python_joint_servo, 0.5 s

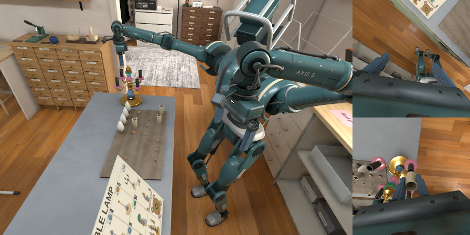R joints 93 59 -73 49 -102 106 -5, 504 -560 247, 0 1 -100, -11 -99 -1, 26. L joints -8 129 29 100 131 -97 26, 370 348 402, 0 0 -100, 0 -100 0, 110. Torso joints 444. Base. Camera 688 653 763, -34 -71 -62, -92 40 5
right.servo_j([1.632, 1.034, -1.274, 0.864, -1.772, 1.857, -0.085])
right.gripper.move(0.026)
left.servo_j([-0.146, 2.255, 0.500, 1.742, 2.295, -1.700, 0.451])
left.gripper.move(0.110)
torso.move(0.444)
base.move(0.000, 0.000, 0.000)

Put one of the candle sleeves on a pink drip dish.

right.servo_j([1.597, 1.015, -1.278, 0.831, -1.772, 1.812, -0.098])
right.gripper.move(0.000)
